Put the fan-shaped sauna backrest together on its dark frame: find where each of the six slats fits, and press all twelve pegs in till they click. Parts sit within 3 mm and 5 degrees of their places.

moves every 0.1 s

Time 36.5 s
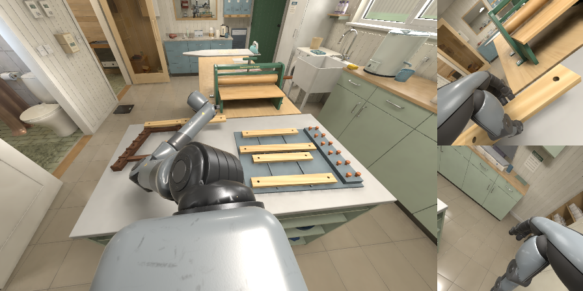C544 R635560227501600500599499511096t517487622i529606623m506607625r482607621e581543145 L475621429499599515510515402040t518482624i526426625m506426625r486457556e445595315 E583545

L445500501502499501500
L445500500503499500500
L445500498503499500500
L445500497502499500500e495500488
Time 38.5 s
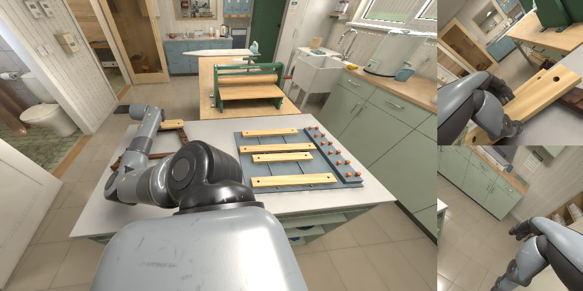C544 R635560227501600500599499511096t517487622i529606623m506607625r482607621e581543145 L415627424497598521510521403040t517482624i526426625m506426625r486457556e437592303 E583545

L500508498
L500507499
L500505500
L500503499
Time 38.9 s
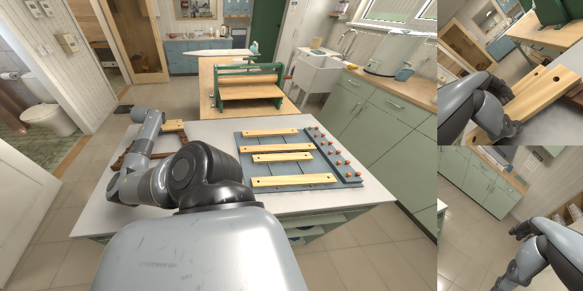C544 R635560227501600500599499511096t517487622i529606623m506607625r482607621e581543145 L415631423497598520510521403040t517482624i526426625m506426625r486457556e437593303 E583545

L501501498
L501500497
L500500498498500499500
L499500500495500499500
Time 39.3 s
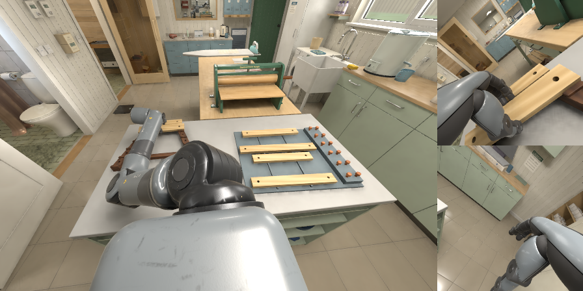C544 R635560227501600500599499511096t517487622i529606623m506607625r482607621e581543145 L415631423498598519510520402040t517482623i526425625m506426625r486457556e437593302 E583545

L500501501493500499500
L500501501493500499500t500487498i500507499m500506499
Lt500496500i500502500m500502500
Lt500501500i500499500m500499500
